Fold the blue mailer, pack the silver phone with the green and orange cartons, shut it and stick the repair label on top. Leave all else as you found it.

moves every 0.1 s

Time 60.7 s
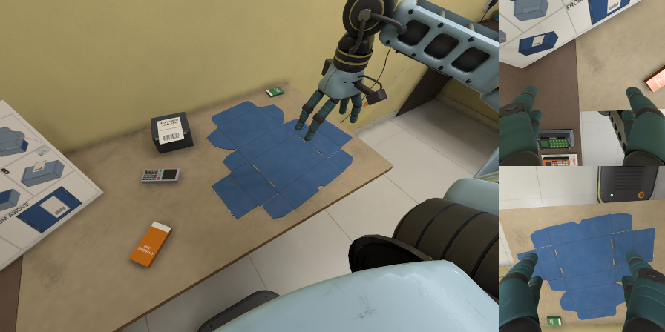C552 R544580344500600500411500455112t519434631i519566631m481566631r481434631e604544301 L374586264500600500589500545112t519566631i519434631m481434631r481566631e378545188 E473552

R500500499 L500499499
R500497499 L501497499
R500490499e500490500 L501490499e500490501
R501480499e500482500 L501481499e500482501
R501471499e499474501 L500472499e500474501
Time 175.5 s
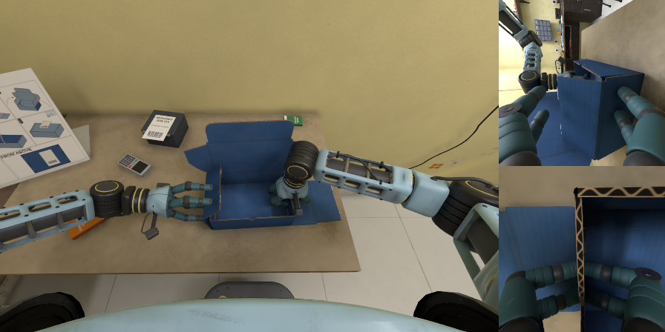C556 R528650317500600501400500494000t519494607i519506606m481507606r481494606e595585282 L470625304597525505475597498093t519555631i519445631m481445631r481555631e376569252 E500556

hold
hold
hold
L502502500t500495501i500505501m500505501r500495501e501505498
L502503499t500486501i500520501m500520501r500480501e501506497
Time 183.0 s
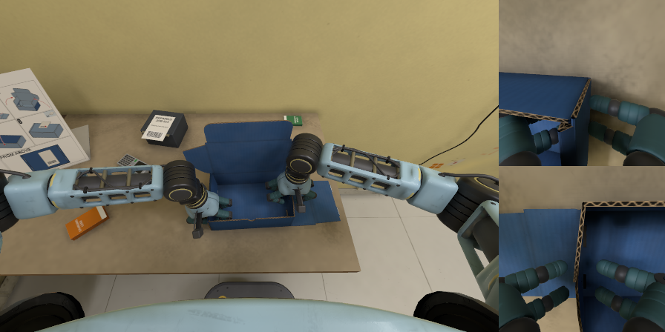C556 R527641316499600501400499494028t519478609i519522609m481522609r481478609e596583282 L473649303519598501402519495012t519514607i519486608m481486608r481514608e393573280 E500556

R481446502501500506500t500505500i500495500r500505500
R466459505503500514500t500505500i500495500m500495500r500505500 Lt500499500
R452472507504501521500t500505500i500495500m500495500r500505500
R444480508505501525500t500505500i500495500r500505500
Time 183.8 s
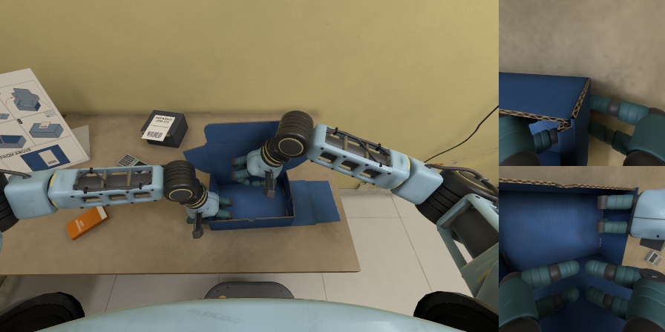C556 R495623321458590509409458495004t519491609i519511609m481512609r481489609e589584286 L473649303519598501402519495012t519514607i519486608m481486608r481514608e393574280 E500556

R437498500503501521500t500505500i500495500m500496500r500505500
R437501499502501519500t500505500i500495500m500496500r500505500
R444503498502501516500t500503500i500495500m500496500r500504500
R462503498501501511500m500496501r500503500
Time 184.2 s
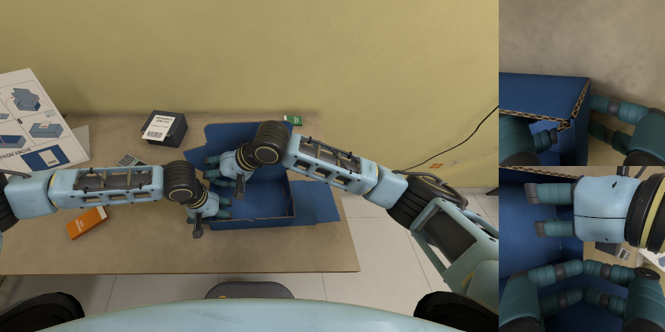C556 R475624321441580511419441495000t519495610i519507610m481508609r481494609e579590287 L473649303519598501402519495012t519514607i519486608m481486608r481514608e393574280 E500556

Ri500498498m500499499r500502499
Rt500503498i500497497m500498498r500503498
hold
hold
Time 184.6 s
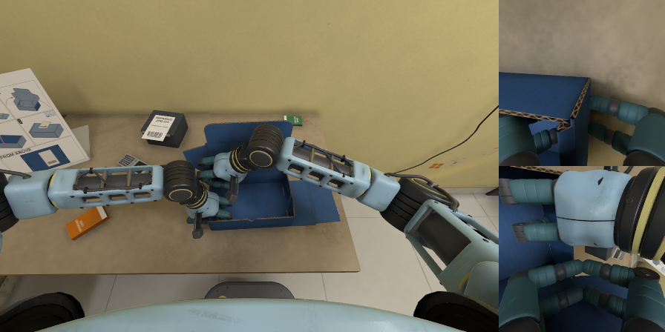C556 R472624321438578512421438496000t519495609i519507609m481507609r481495609e577592287 L473649303519598501402519495012t519514607i519486608m481486608r481514608e393574280 E500556

R495507503501500502500t500502499
R490514507501501504500i500497498
R486519506t500501499i500498498
R487519503t500501498
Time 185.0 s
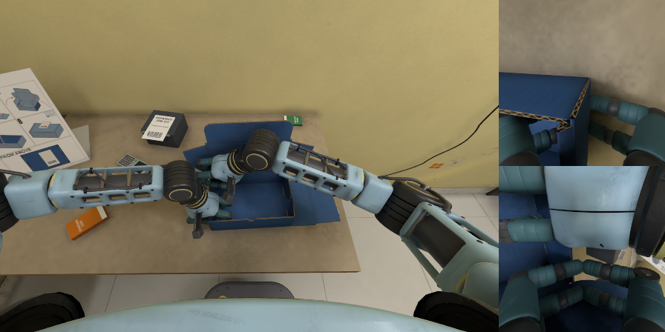C556 R469628323436576512423436496000t519495609i519507609m481507609r481495609e575593286 L473649303519598501402519495012t519514607i519486608m481486608r481514608e393574280 E500556

R491517500500500501500
R496515499
R500512499t500501499r500502498
R502511499t500504498i500492494m500492494r500508493
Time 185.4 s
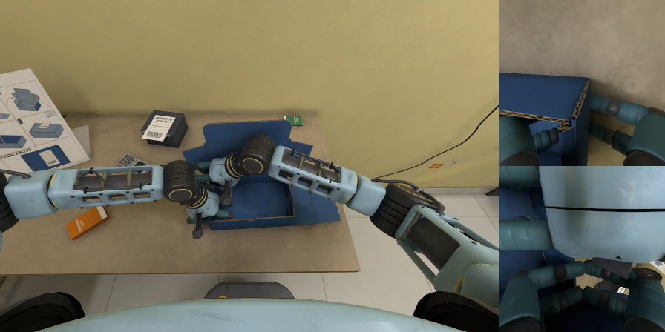C556 R467632324435575512424435496000t519497605i519508609m481507609r481495609e572595286 L473649304519598501402519495012t519514607i519486608m481486608r481514608e393574280 E500556

R502511499t500506495i500485486m500486487r500514486
R502511499t500506495i500483483m500483484r500517483
R501510499t500505496m500485485r500515484 Lt500498499m500502499
Ri500483485r500515485 Li500501500
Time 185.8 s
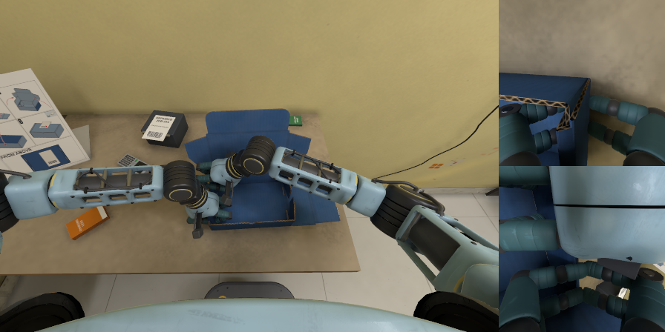C556 R468633324435575512424435496000t519499603i519508607m481506607r481496607e573595286 L473649304519598501402519495011t519513607i519486608m481487608r481514608e393574281 E500556

Rt500505497m500485486 Lr500498500
Rt500506498 Li500502499
Ri500482486
Rr500515486 Lm500501500
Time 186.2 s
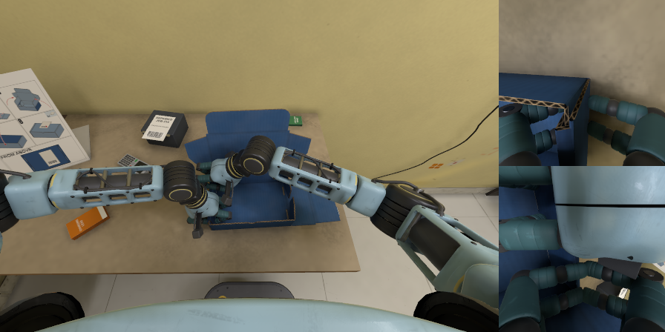C556 R468633324436576512424436496000t519499603i519508607m481506607r481496607e573595286 L473649304519598501402519495009t519513607i519487608m481487608r481513608e393574281 E500556

hold
Rt500507497
R500509498i500481485
R499511498m500484486r500516485
R499512498
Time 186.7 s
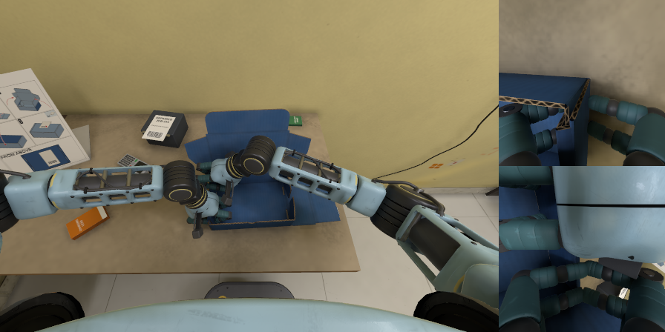C556 R468633324436576512424435496000t518500603i519508607m481506607r481496607e573595286 L473649304519598501402519495009t519513607i519488608m481488608r481513608e393574281 E500556

hold
L501500500
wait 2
Lt500499500r500499500
Lt500500501i500500501r500501500
Lt500502500i500498500m500498500r500502500
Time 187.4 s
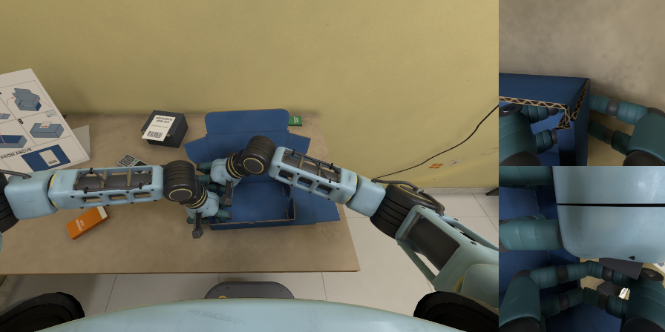C556 R468633324436576511424436496000t518500603i519508607m481506607r481496607e572595286 L473649304519598501402519495009t519513607i519488608m481488608r481514608e392574281 E500556

Lt500504500i500495500m500495500r500504500
Lt500505500i500495500m500495500r500505500
Lm500496500
Li500497500m500496500
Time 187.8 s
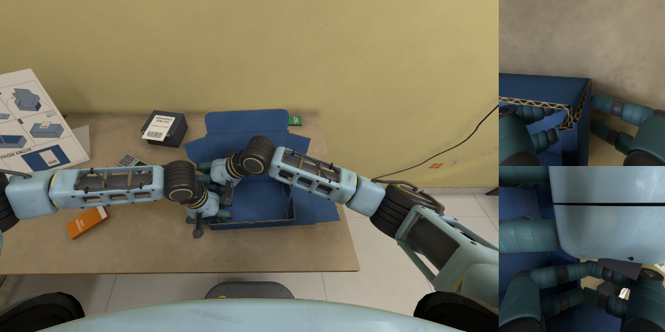C556 R468633324436576511424435496000t518500603i519508607m481506607r481496607e572595286 L473649304519598501402519495020t519518607i519482608m481482608r481519608e392574281 E500556

Lt500501501
Li500498501m500498501r500501501
Lt500501501
Lt500501501
Li500499500
Li500499500
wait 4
L499500501
hold
hold
